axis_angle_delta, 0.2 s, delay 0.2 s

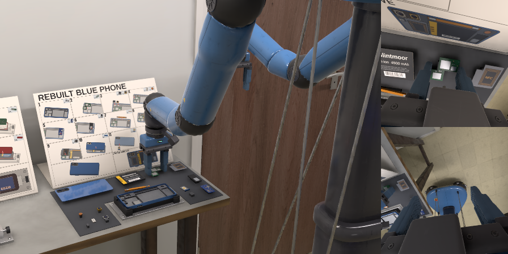R 634 -67 255, 0 0 -100, 0 -100 0, 94. L 574 222 20, 0 0 -100, 17 -99 0, 46. Base. Camera -828 669 764, 86 -35 -37, -36 -93 3

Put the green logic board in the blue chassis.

right position: 0.0 0.0 0.0
left position: -0.3 0.3 1.3; rotation: 0.02 -0.97 0.22 0.1; gripper: 4.3
base: 0.0 0.0 0.0
